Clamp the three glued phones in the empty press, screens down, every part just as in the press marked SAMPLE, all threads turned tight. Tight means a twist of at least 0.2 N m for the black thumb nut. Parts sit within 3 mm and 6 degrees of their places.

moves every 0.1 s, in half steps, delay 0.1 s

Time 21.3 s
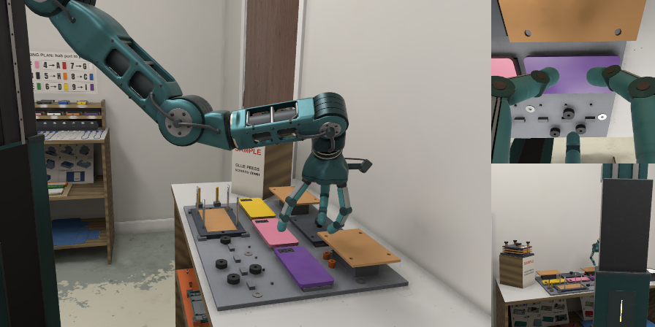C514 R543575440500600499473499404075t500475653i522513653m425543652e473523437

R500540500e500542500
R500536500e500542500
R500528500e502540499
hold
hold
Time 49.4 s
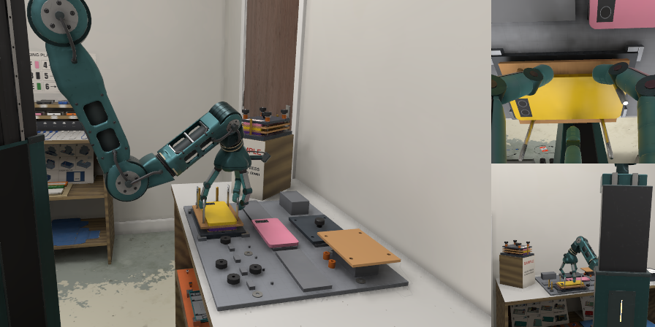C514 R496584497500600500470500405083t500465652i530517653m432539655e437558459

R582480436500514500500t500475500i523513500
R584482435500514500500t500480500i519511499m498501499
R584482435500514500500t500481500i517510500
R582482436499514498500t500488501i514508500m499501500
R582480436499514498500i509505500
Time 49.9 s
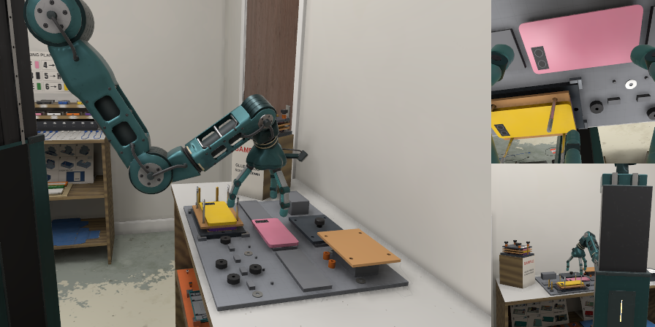C514 R518578481500600500459500409139t500425653i564537653m428542653e453552455

R584480435499516498500t500495500
R584482435499516498500t500497499
R582482436499514498500
R582482436500514500500
R582480436500514500500
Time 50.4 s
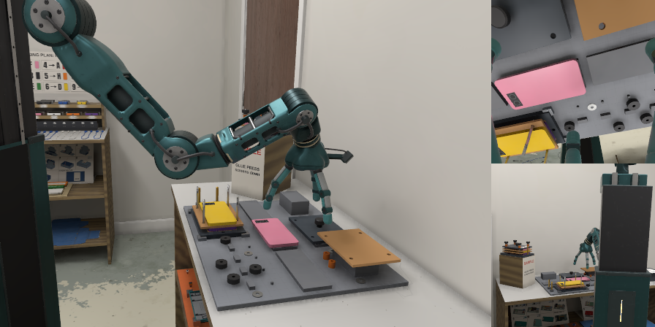C514 R539574463500600500447500415148t500416653i573542653m427542653e469541449

R581480434499514498500
R580482437499514498500
R574484442499514498500
R557488456500510497500
R539494469500506497500
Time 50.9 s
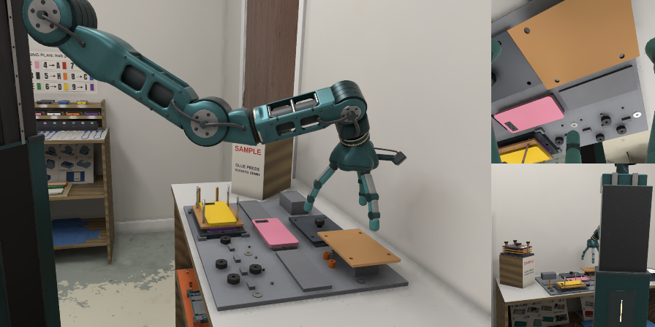C514 R560569446499600500436499423148t500416652i573542653m427542653e485521441

R521498485
hold
R501500502
hold
hold
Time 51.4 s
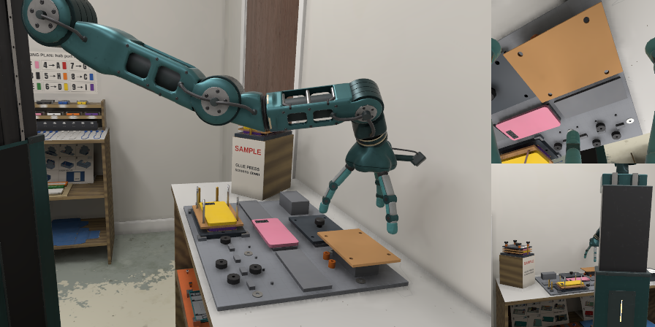C514 R565568442500600500434500424148t500416652i573542653m427542653e489512438

hold
R500504500
R500518500e498520501
R500534500e498540501
R500546500e498550501
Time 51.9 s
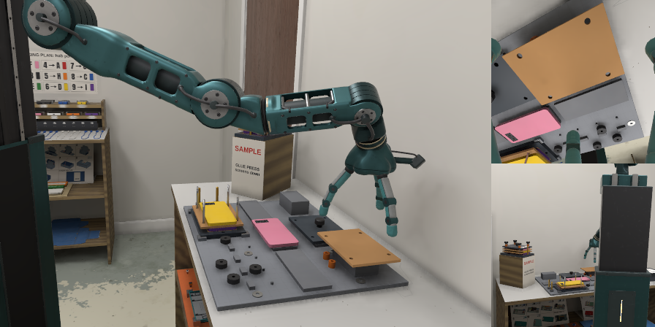C514 R565571442500600500434500424148t500416652i573542653m427542653e489514438

R502544499e500546500
R500536500e498538501
R500518500e497520502
hold
hold
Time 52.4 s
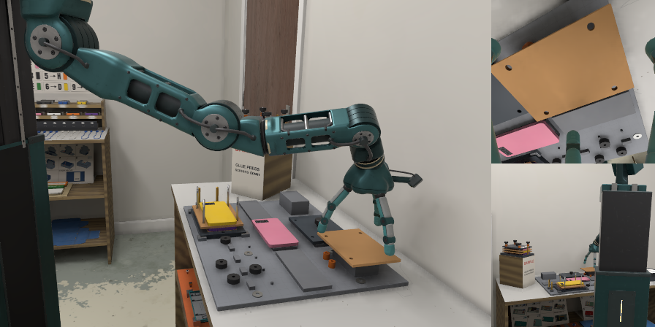C514 R566579442500600500434500425148t500416652i573542653m427542653e489524438

hold
hold
R500516500500502500500t500505500i496498500m503498500
R499530498i495497500m504498500
R497536500t500504500
R500534500t500501501i499499501m502499501
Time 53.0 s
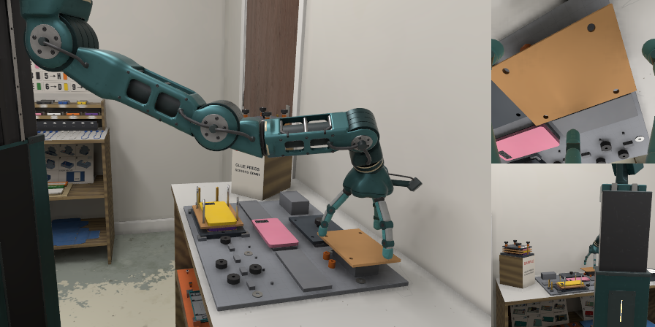C514 R565582442500600500434500425145t500420652i570540653m430540653e488525438

R500530500t500505502i494497502m507496502
R500522500t500500501i499499500m501499500
Rt500503501i494496501m506497501
R500502500t500507501i490494502m509495502
R500500500t500500499i501501499m499500499
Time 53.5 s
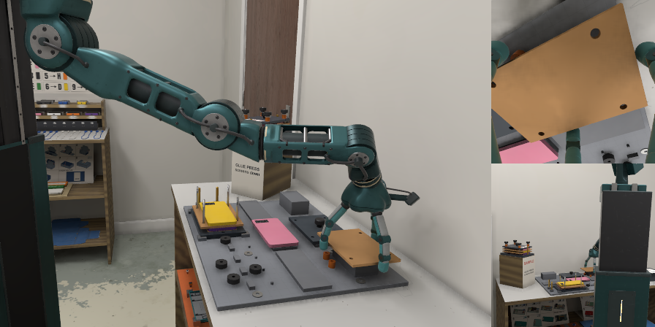C514 R565589442500600500434500425136t500422654i565538654m435538654e489524438

Rt500496498i506504498m494503498
Rt500498498i505503498m496502498
Rt500505501i495497501m505497501
Rt500511502i487492502m513492502
Rt500506500i499499499m501499499
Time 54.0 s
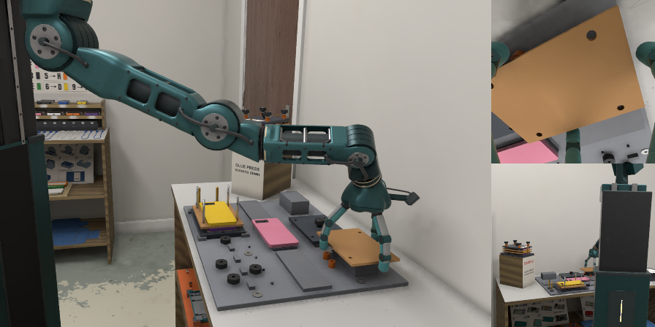C514 R565589442500600500434500425134t500424653i565537653m435537653e489524438

Rt500499499i505503498m496502498
Rt500502500i499500500m502499500
Rt500505501i492495502m511494502
Rt500512501i485491502m515491502
R500496500i488493501
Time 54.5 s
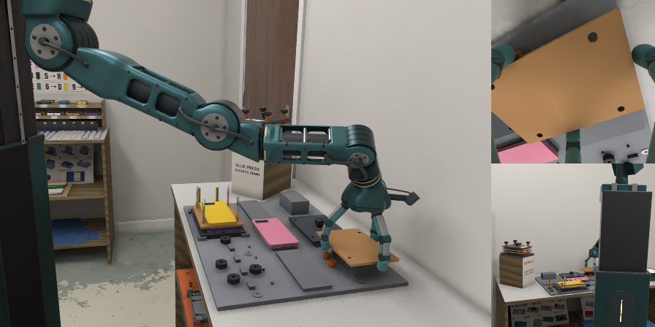C514 R565589442500600500434500425125t500429653i561535654m438536653e489524438

R497478502
R492458506m514491502
R476450518i492495501
R457450529m515491502
R439464539
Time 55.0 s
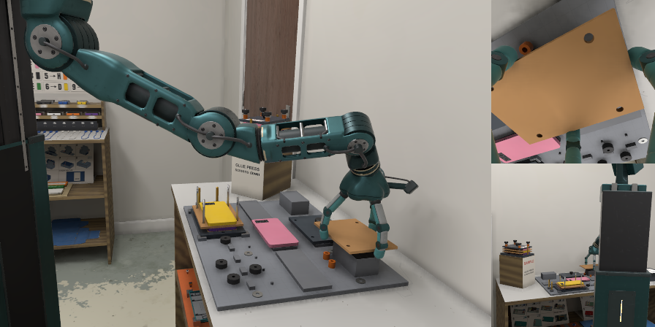C514 R563582444500600500434500425121t500431653i557533654m438536653e486530439

R426478548
R417490553
R415494554m514490502
R417494555m514490502
R417494555m514490502
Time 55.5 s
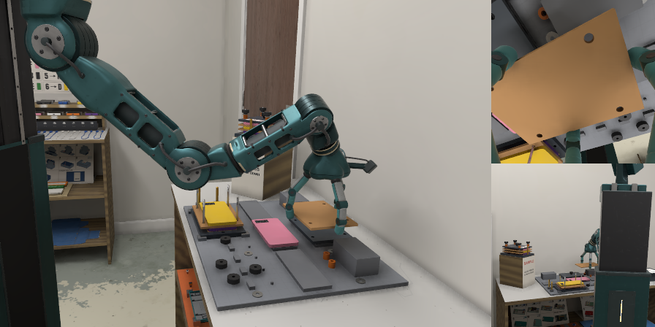C514 R544576456501600500434500425121t500431653i557533654m438536653e473548446

R417494555m514490502
R417496555i492496501m514490502
R417496555m514489502
R417494555t499509501i492496501m514489502
R417494555t499509501i491496501m514489502
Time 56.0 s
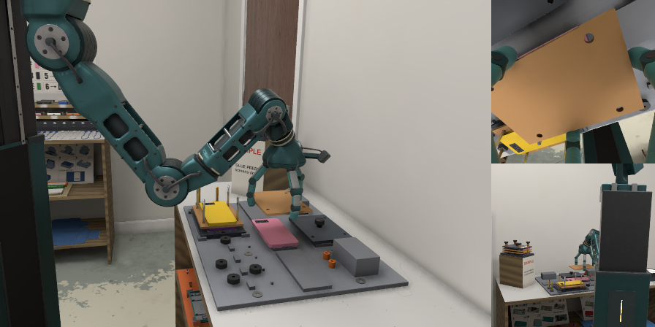C514 R523574470501600500434500425121t500431653i558533654m438536653e460559453

R417494555t499509501i491496501m514489502
R418494554t499509501i491496501m514489502
R418494554t499509501i491496501m514489502
R418494554t499509501i491496501m514489502
R420494553t499509501i492497501m514489502
